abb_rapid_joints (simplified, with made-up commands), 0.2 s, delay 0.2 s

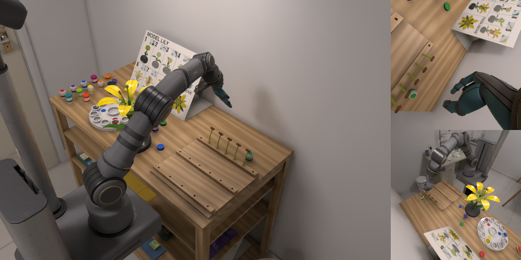R joints 14 37 37 70 -44 55 -42, 626 24 235, 23 -68 -69, 56 68 -48, 6, tips 18 24 104, 18 56 106, 5 28 64. Torso joints 593. Base. Camera -238 -669 1022, 54 55 -64, 71 -70 0
MoveAbsJ [14.3,37.2,37.4,69.8,-44.5,54.9,-41.6], v10, fine, tool0;
g_MoveTo 5.6;
Set_thumb [17.9,24.2,104.5];
Set_index [17.5,56.4,105.6];
Set_middle [4.8,28.5,64.1];
Set_torso [593.4];
Set_base [0.0,0.0,0.0];

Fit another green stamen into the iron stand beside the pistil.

MoveAbsJ [6.0,50.6,23.2,52.7,-49.7,69.1,-18.5], v400, fine, tool0;
g_MoveTo 5.3;
Set_thumb [17.8,24.3,104.5];
Set_middle [4.8,28.6,64.3];
Set_base [0.0,-0.2,0.0];
